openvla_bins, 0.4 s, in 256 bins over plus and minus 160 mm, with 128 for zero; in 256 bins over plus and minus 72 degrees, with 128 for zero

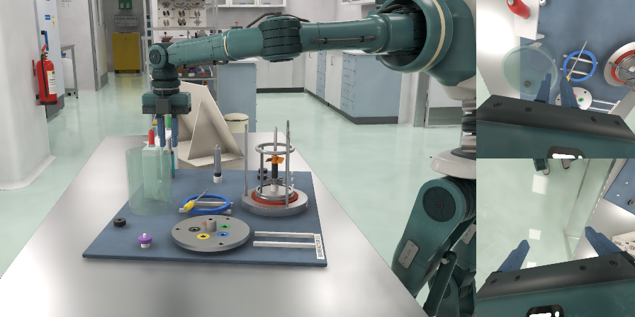R 464 -350 1584, 0 96 27, -86 14 -49, 110. L -171 -41 1221, 1 96 27, 100 2 -10, 19. Base. Camera 474, 0 -96 -27

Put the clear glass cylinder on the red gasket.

128 128 128 128 128 128 255 129 138 125 128 127 128 44 128 128 128
